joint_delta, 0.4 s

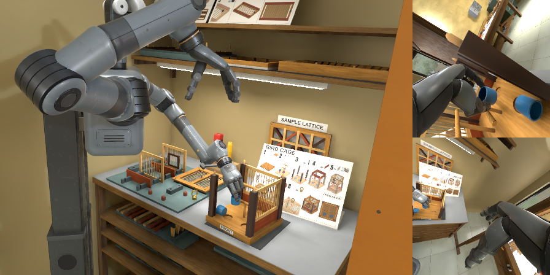R joints 99 139 -52 139 -58 82 -149, 301 -241 1441, 0 0 -100, 100 0 0, 96, tips 17 -13 122, 29 106 123, 6 107 125, -18 107 121. L joints 42 61 -84 91 -18 16 46, 518 101 962, 35 -22 -91, -4 97 -25, 20, tips 18 -21 124, 26 -70 124, 6 -45 63, -14 -43 56. Torso joints 857. Camera 94 -1092 1588, 22 93 -29, 98 -21 6

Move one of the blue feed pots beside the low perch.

R500500499500500500499500t500500500i500500500m500500500r500500500 L537421469399498572481485t507466488i497531487m500500500r500500500
